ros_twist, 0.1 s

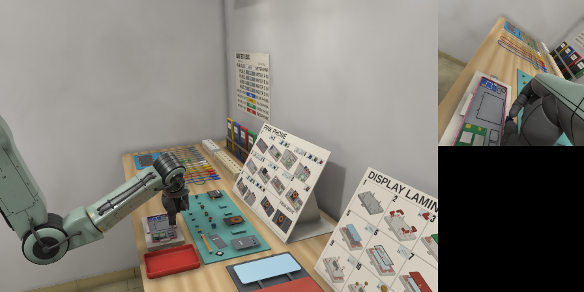R 431 307 40, 0 2 -100, -3 100 2, 1, tips 22 41 129, 24 70 132, 8 52 83, -13 49 74. Camera 619 -724 603, -3 96 -29, 100 1 -5

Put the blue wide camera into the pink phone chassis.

twist: {linear: {x: -0.019, y: -0.062, z: -0.043}, angular: {x: 0.06, y: 0.03, z: 0.57}}
gripper: {position: 0.000}
thumb: {thumb_x: 0.000, thumb_y: 0.000, thumb_z: 0.000}
index: {index_x: 0.000, index_y: 0.000, index_z: 0.000}
middle: {middle_x: 0.000, middle_y: 0.000, middle_z: 0.000}
ring: {ring_x: 0.000, ring_y: 0.000, ring_z: 0.000}
